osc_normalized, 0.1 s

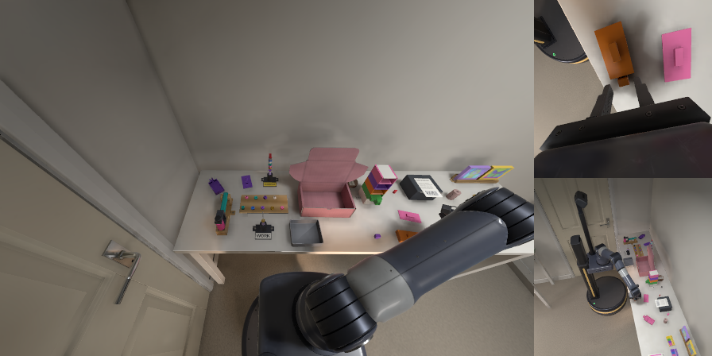R 322 -518 54, 4 25 -97, 99 -15 0, 40. Base. Head 0 49. Camera 19 152 752, 66 0 -75, 0 -100 0

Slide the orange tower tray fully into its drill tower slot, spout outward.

[0.001, -0.002, -0.056, 0.000, 0.000, 0.000, 0.28, 0.000, 0.000, 0.000, 0.000, 0.000]
